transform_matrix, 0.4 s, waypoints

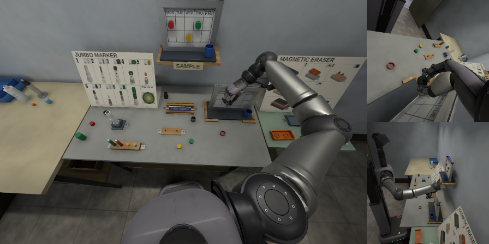R 451 -314 957, 0 0 -100, -15 99 0, 20, tips 13 22 105, 20 55 106, 6 54 105, -8 35 49. Base. Head -12 59. Camera 117 -17 1411, 50 -10 -86, -20 -98 0
matrix: -0.989 -0.145 -0.002 0.451 -0.145 0.989 0.004 -0.314 0.001 0.004 -1.000 0.957; gripper: 0.020; thumb: 0.013 0.022 0.105; index: 0.020 0.055 0.106; middle: 0.006 0.054 0.105; ring: -0.008 0.035 0.049
base: 0.000 0.000 0.000
head: -0.206 1.028

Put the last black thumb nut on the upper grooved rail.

matrix: -0.985 -0.171 0.003 0.522 -0.171 0.985 -0.004 -0.277 -0.003 -0.004 -1.000 1.025; gripper: 0.006; thumb: 0.015 0.029 0.103; index: 0.020 0.050 0.105; middle: 0.005 0.053 0.105
